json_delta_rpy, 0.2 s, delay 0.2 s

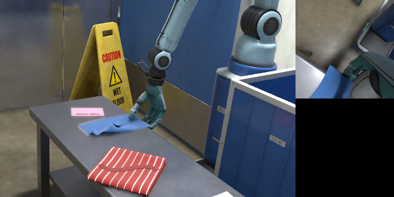R 369 486 -1, 0 68 -74, 1 -73 -68, 45, tips 18 23 148, 25 86 149, 5 86 149, -15 87 145, -33 92 130. Camera -748 1299 652, 74 -56 -37, -58 -81 9

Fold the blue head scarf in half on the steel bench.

{"arm": {"position": {"x": 0.0, "y": -1.4, "z": 1.9}, "grip": 0.27, "thumb": {"thumb_x": 0.1, "thumb_y": 3.4, "thumb_z": 0.0}, "index": {"index_x": 0.0, "index_y": -3.2, "index_z": 0.0}, "middle": {"middle_x": 0.0, "middle_y": -2.6, "middle_z": 0.0}, "ring": {"ring_x": 0.0, "ring_y": -4.0, "ring_z": 0.0}, "little": {"little_x": -0.1, "little_y": -2.5, "little_z": 0.0}}}
